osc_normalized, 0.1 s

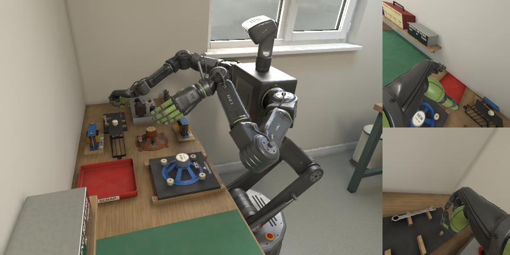R 684 -416 85, 45 -13 -88, 66 -61 43, 0, tips 17 34 106, 19 55 108, 6 44 65, -10 42 58, -22 41 52. L 499 172 322, 66 -51 -56, -61 -79 1, 96, tips 15 12 123, 21 -106 124, 4 -106 125, -13 -107 122, -28 -104 102. Base. Camera 625 978 698, -24 -84 -49, -96 27 2

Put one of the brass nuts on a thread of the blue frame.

[-0.012, 0.008, 0.037, -0.024, 0.019, 0.056, 0.99, 0.000, 0.000, 0.000, 0.000, 0.000, 0.000, 0.000, 0.000, 0.000, 0.000, 0.000, 0.000, 0.000, 0.000, 0.000, 0.000, 0.000, 0.000, 0.000, 0.000, 0.000, -1.00, 0.000, 0.000, 0.000, 0.000, 0.000, 0.000, 0.000, 0.000, 0.000, 0.000, 0.000, 0.000, 0.000, 0.000, 0.000, 0.000, 0.000, 0.000]
